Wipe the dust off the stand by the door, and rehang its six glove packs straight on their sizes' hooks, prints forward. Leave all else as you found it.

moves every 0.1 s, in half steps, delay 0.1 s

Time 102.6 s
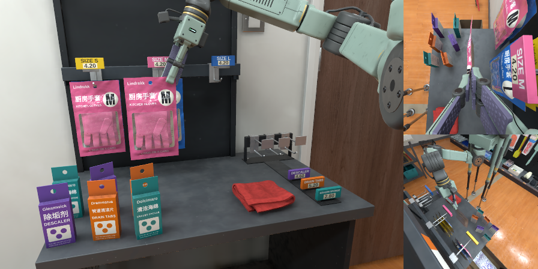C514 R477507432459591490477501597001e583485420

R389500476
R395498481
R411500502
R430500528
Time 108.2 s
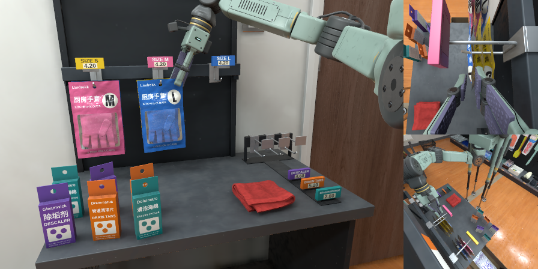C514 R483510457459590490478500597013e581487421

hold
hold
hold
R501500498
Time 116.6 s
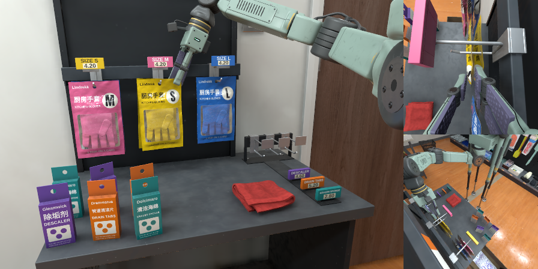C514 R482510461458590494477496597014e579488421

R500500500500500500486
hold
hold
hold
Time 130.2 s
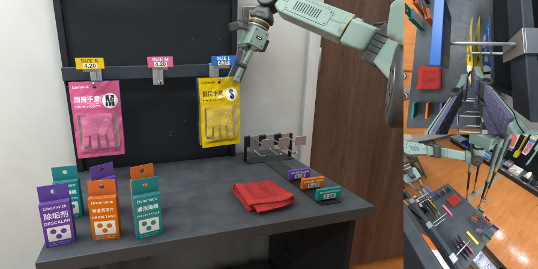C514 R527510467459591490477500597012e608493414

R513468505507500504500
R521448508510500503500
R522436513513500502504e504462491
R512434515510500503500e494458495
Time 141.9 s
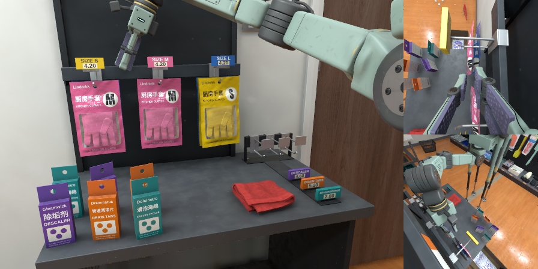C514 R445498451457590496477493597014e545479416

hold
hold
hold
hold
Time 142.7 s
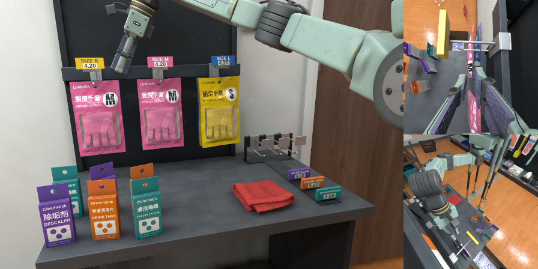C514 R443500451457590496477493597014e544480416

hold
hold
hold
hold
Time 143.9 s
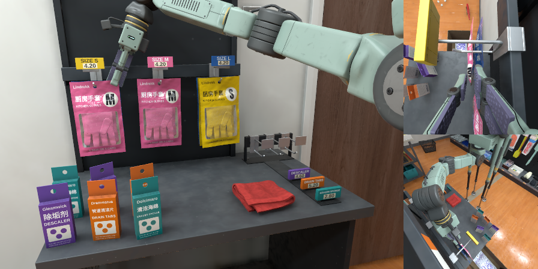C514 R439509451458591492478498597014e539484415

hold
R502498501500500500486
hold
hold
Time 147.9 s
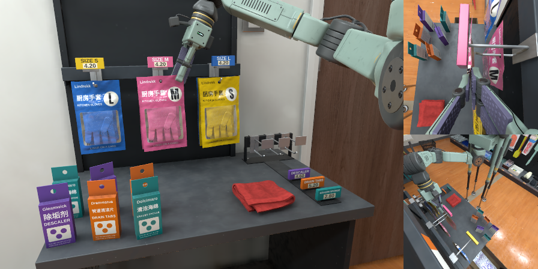C514 R484507452459591489475500597001e583489421

hold
R498500508
R497500514500502500500
R496504516
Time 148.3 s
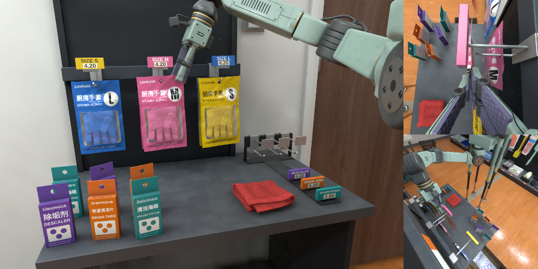C514 R484507452459591489475500597001e582489421

R496508516
R495508513500502500500
R495506513
R497504514
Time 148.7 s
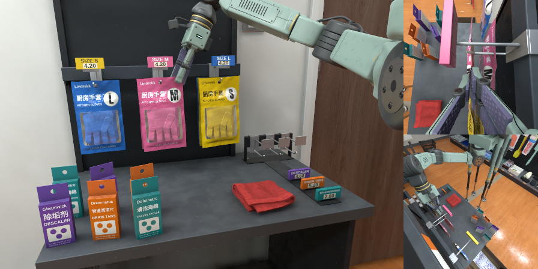C514 R483509456459591490476500597001e580490422

R497502514
R497502514500502500500
R495502513
R495502513
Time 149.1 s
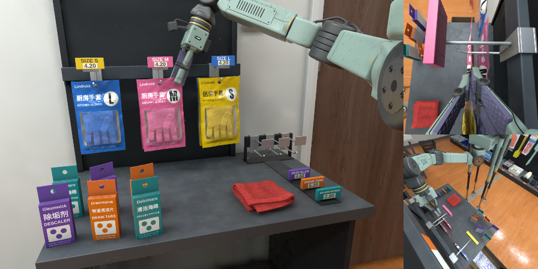C514 R482510459459591490477501597001e578490422

R496500512502500501510
R499500506502500501504
R501498503
R505488503502502501500
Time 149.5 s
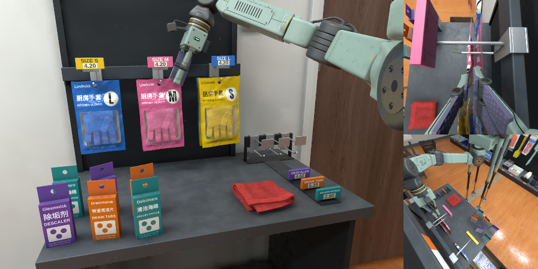C514 R482510461459591490477500597010e577490422

R512474504506502501500e513480496
R521456504510500503500e519470494
R523442503510498503504
R521436499510500503500
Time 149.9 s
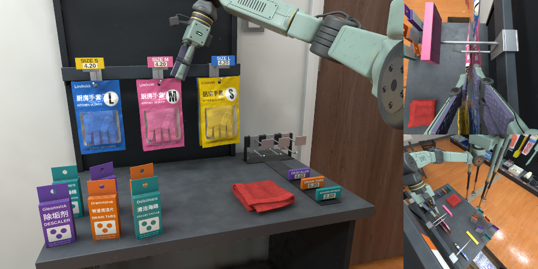C514 R484505462458591494478496597010e579486421

R510438494508500502500
R481456488
R451478486
R422494481e440482499
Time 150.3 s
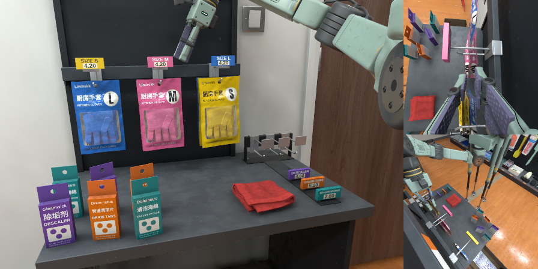C514 R486492461456590499478490597014e580480420

R408500478e430482496
R402500477
R401504479502500501500
R408512483506500501500
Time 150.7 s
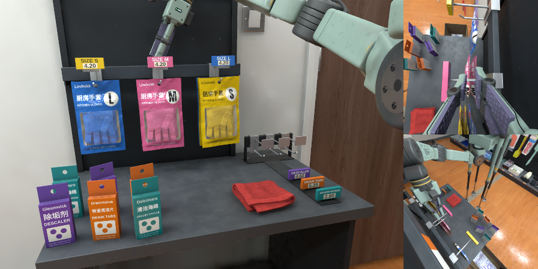C514 R467491456457590499477490597014e564477419

R423520488508502502500
R436526494507502504500
R442532500509500504500e469508495
R454530502510500503500
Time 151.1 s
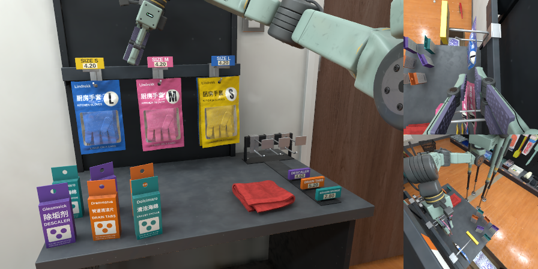C514 R448496454456590503478486596014e549478417

R469520500508500502500
R484510501
hold
hold
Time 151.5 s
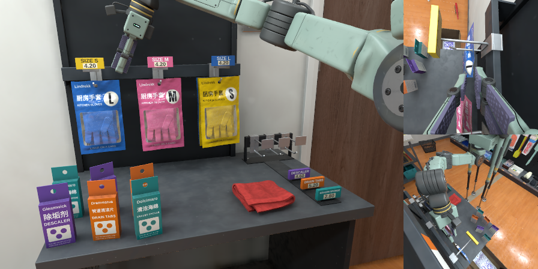C514 R442500454455589507478481596014e547479416

hold
hold
R495512502502500501500
R487524503
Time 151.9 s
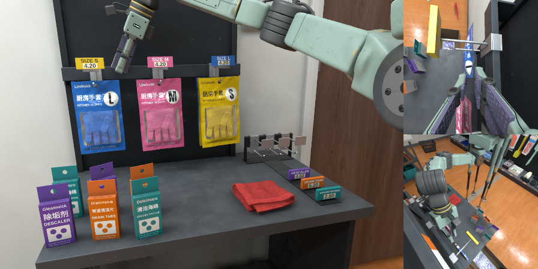C514 R442500454455589507478481596014e547479416

R483536503502500501500
R482538504504500502500
R482536504
R485528504503500499500
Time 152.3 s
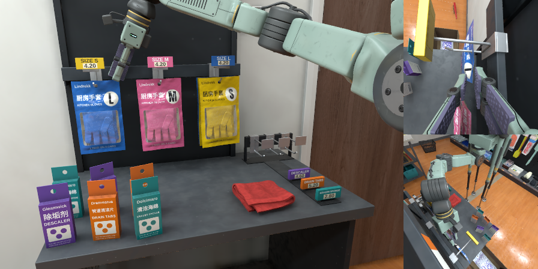C514 R439507455454588509478479595014e545484417

R492514503
R498504499
hold
R500500500500500500486
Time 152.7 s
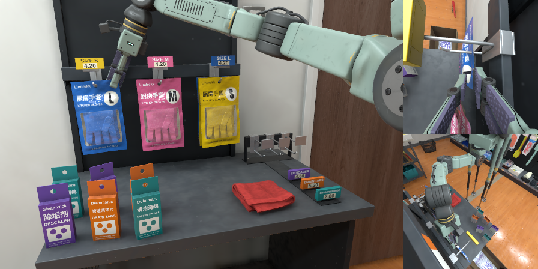C514 R437510455455589510478478595014e545485417

hold
hold
hold
hold
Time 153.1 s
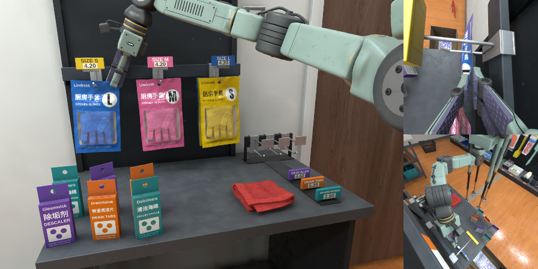C514 R437510455455589510478478595003e544485417

hold
hold
hold
R502500496497500501500
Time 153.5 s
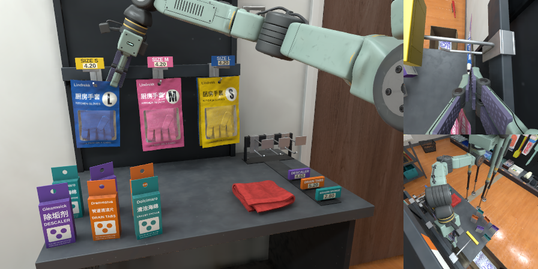C514 R437510455455589510478478595001e544485417

R502500492494500499500
R502498487492500498500
R502498483490500497500
R505498482487500498500
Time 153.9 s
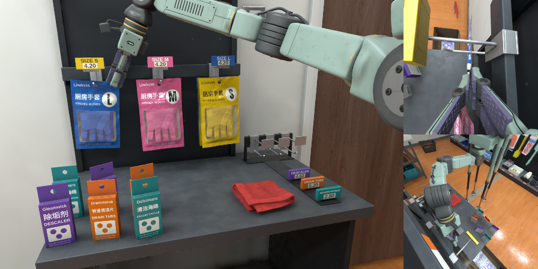C514 R437510453455589507478482596001e544485417

R504498484486500497500e496494496
R505498485486500497500
R504496484486500497500
R505496482488500496500
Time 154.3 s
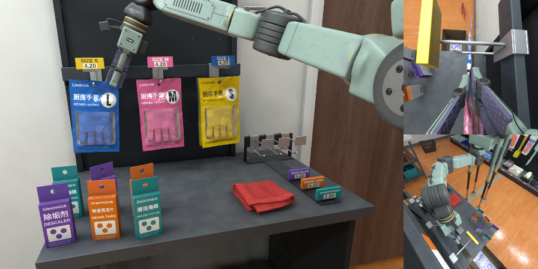C514 R439509449457590497478493597001e542484416

R505496482490500497500
R505492478492500498500
R505490476
R507490468
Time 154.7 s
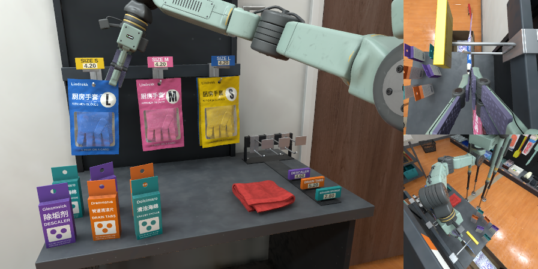C514 R439508445459591491478500597001e542484416

R513494457
R519496440
R527498424e552498513
R544498435e561498513
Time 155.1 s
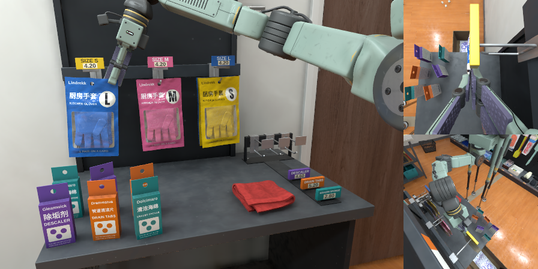C514 R442507436459591491478500598001e548485418

R565498464e570502513
R583500495e581510512
R596500515e585512509
R603500523e589512505
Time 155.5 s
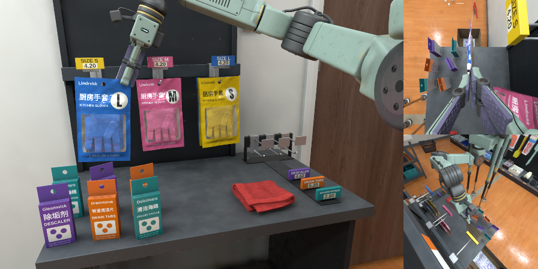C514 R455507427459591491478499598001e563485421

R604500525e592516499
R603500527e585518496
R600500528e581516491
R576500536e555512492
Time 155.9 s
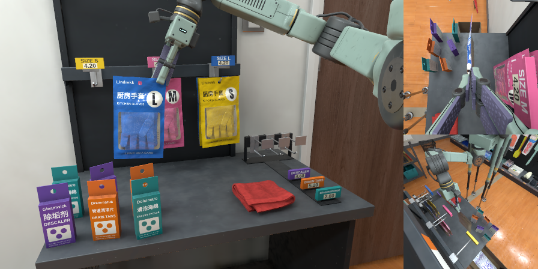C514 R477507432459591491478500598001e583488421

R540500549e520504496
R508500560
R491500563500498500500
R484500555
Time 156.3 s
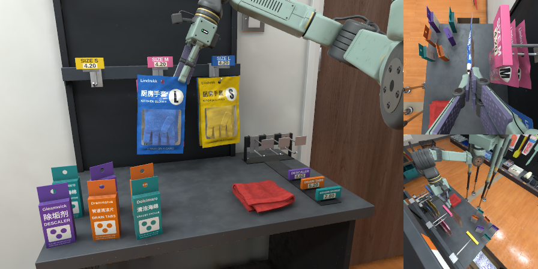C514 R487507442459591490477501597001e589490420

R486500542502496501500
R492500525
hold
R501500503500500500500
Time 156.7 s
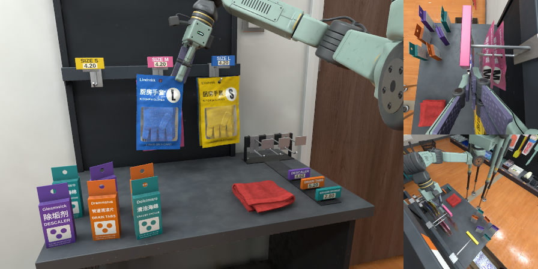C514 R484507451459591489475500597001e582490421

hold
hold
R496500507
R495500513
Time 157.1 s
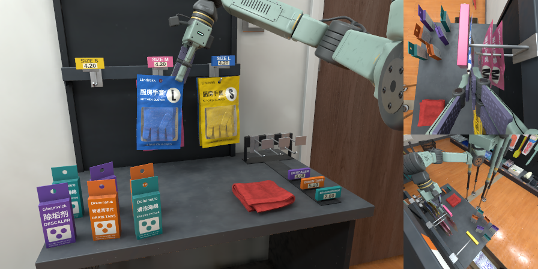C514 R484507452459591489475500597001e582490421

R497502514500502500500
R498504513
R497506510502502501500
R497506510
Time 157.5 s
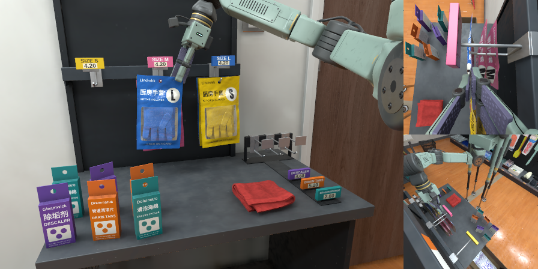C514 R484508454459591489476500597001e581490422

R498506508500502500500
R498506508
R499506506500502500500
R498504504500502500510
